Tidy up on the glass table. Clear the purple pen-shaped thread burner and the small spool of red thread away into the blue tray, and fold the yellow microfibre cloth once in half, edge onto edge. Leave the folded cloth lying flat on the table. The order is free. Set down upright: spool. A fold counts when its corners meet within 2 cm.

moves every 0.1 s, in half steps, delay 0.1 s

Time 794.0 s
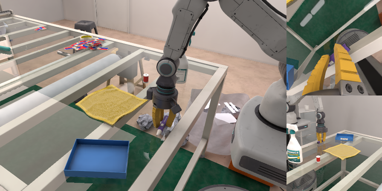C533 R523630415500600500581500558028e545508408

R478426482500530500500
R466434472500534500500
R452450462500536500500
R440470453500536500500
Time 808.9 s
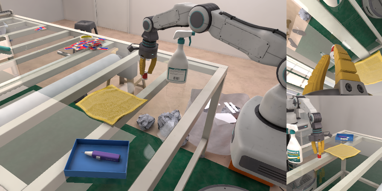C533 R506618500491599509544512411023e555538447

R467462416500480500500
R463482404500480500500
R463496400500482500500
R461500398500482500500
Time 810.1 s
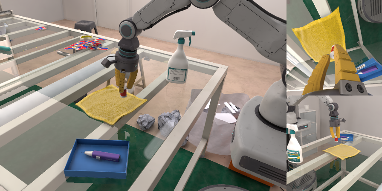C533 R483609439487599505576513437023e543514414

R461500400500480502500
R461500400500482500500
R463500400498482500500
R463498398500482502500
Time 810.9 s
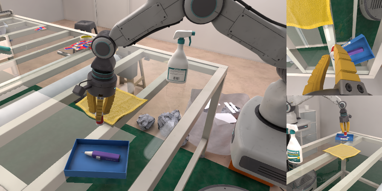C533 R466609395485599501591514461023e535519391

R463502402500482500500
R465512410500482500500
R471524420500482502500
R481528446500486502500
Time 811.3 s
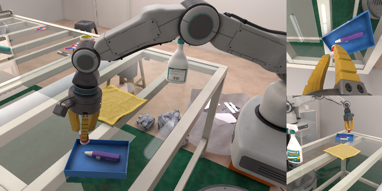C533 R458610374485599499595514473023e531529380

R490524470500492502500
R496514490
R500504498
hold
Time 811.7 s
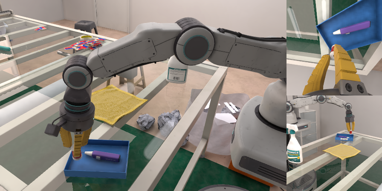C533 R456615366484599498597515480023e529537376

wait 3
R502498504
R502498506
R502498504
hold
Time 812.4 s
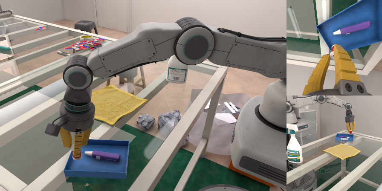C533 R455615366484599498597515480023e529537376

hold
R502514504
R502528506
R502534506
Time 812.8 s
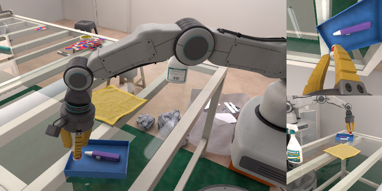C533 R456617367484599498597515480023e529537376

R500530504
R502528504
R502522502500500502519
R502512502
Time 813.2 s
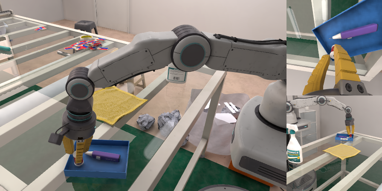C533 R456624367484599498597515480023e528541376

hold
hold
hold
hold
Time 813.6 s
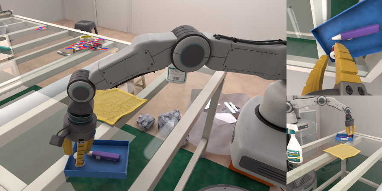C533 R456625367484599498597516480038e528542376

hold
hold
R504478500
R508456504
R514442518502494498500
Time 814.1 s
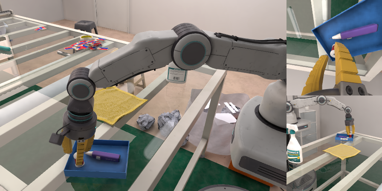C533 R456622367483599498597516480038e528540376

R518442538504486496497
R525456558506476496500
R531474576506470494500
R531488584506466492500
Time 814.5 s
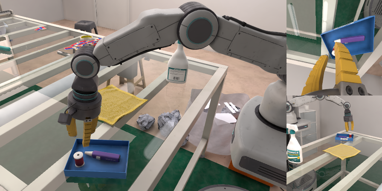C533 R460612376486599499599514494038e531529380

R531494588506466492490
R531498588504466492500
R531500588504466492491
R531500586502466492500
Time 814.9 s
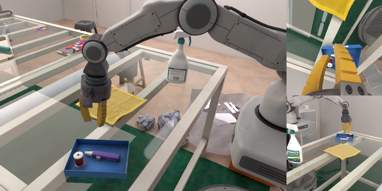C533 R466611395492600501598508520027e533524390

R531504582502466492494
R529514576500466492500
R525528566500466492494
R519542552500468494500
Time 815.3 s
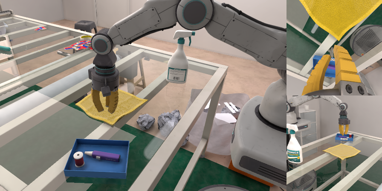C533 R472613412498600501590502544020e534524400

R514548538500470496497
R510542524500478498500
R506530514500486500500
R502514506
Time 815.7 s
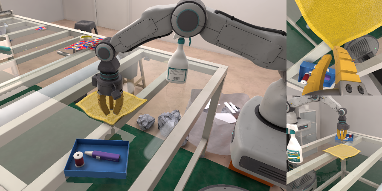C533 R475622419500600500580500560016e532530405

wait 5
R502498500
hold
hold
hold
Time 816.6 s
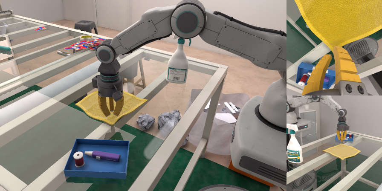C533 R475623419500600500579500562016e532531405

R502510498500496500500
R504526492500488500500
R504538486500484500500
R504536486500486500500
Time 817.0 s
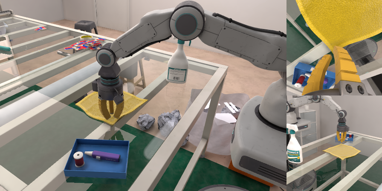C533 R475627418500600500575500566016e532533405

R504522492500490500500
R504512498500494500500
R502512500
R502512500
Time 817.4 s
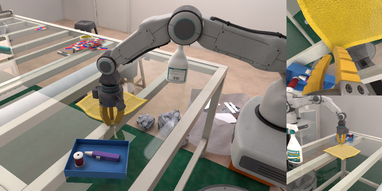C533 R475632416500600500571500571016e530536404

R500508500
R502506500
R502504502500500500494
R502502504
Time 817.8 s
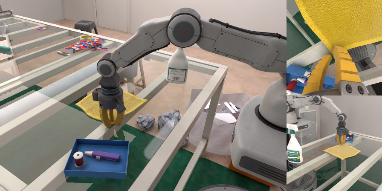C533 R475634416500600500571500571016e530537404

R500502506500500500492
R500502506
R500502506
R500504506500500500495
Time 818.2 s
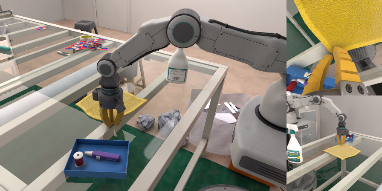C533 R475634417500600500571500571008e530538405

R502504504500500500495
R502504502
hold
hold
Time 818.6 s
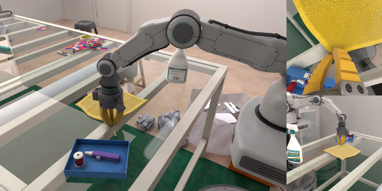C533 R475634417500600500571500571003e530538405

hold
R502504502500500500490
hold
hold
hold
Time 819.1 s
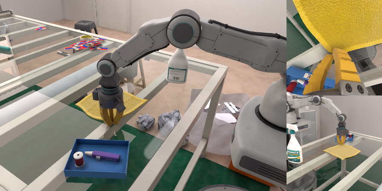C533 R475634418500600500571500571001e530538405

R514486500500492500500
R530476498500484500500
R554476503500476500500
R574482509500470500500
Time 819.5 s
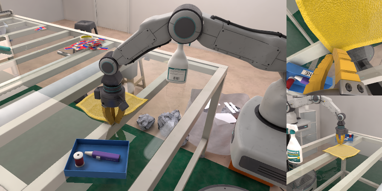C533 R478632417500600500566500575001e531533405

R584490515500468500500
R586496517500466500500
R586500521500466500500
R586500525500466498500
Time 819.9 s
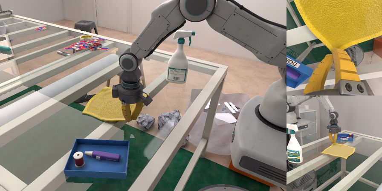C533 R495630420499600500547500588001e538519408

R586500529500466498500
R584500531500466498500
R582500535500468498500
R582500535500468500500
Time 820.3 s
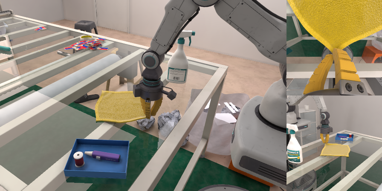C533 R513630426500600500523500597001e545512413

R580500537500466500500
R580500537500466498500
R576500535500468498500
R568500531500470500500
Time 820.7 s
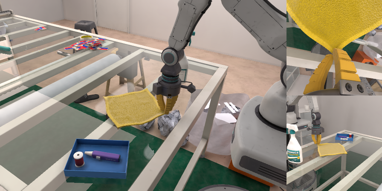C533 R530630434500600500498500600001e552507422

R550500523500478500500
R532500516500486500500
R514500508
hold
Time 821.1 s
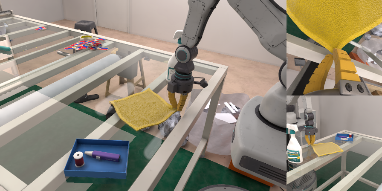C533 R542630440499600501481499598001e557506427

R500500500500500498500
hold
hold
R500500500500500500500
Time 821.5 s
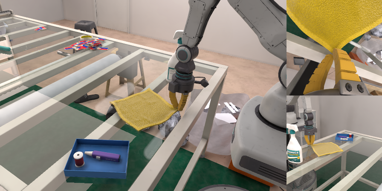C533 R542630440500600500481500598001e558506428

hold
hold
R500502502
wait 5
R488482510
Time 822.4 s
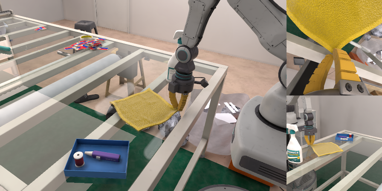C533 R542630440500600500481500598001e558506428

R474464522
R460446534
R452434540
R450424537
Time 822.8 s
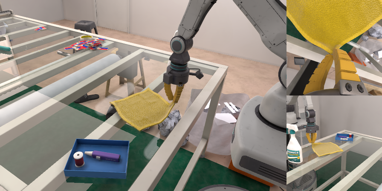C533 R535621445500600500481500598001e560503426

R450420525
R458418494
R470422462
R481436434
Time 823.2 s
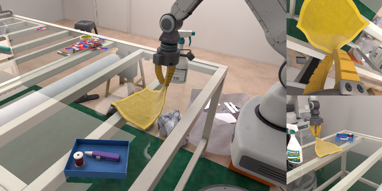C533 R526604447500600500481500598001e563497421

R487454418
R477480414
R461506416
R447532427
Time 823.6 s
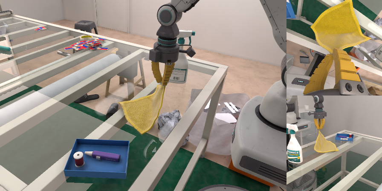C533 R521596429500600500481500598001e565490410

R441548439
R439554451
R444554459
R458542470
